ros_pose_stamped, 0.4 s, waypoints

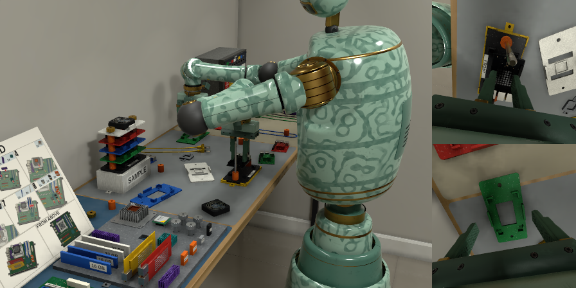R 634 -245 54, 0 1 -100, -100 0 0, 96. L 338 42 66, 1 1 -100, 100 0 1, 27. Base. Camera -210 1570 698, 36 -87 -34, -92 -38 1
right_pose: {position: {x: 0.6341, y: -0.2445, z: 0.0540}, orientation: {x: -0.707, y: 0.707, z: 0.003, w: 0.005}}
right_gripper: {position: 0.0963}
left_pose: {position: {x: 0.3385, y: 0.0419, z: 0.0658}, orientation: {x: 0.706, y: 0.708, z: 0.005, w: 0.001}}
left_gripper: {position: 0.0272}
base: {forward: 0.0000, left: 0.0000, turn_left: 0.000}

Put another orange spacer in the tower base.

left_pose: {position: {x: 0.3286, y: 0.0416, z: 0.0436}, orientation: {x: 0.707, y: 0.708, z: 0.004, w: 0.000}}
left_gripper: {position: 0.0212}
base: {forward: 0.0000, left: 0.0002, turn_left: 0.000}
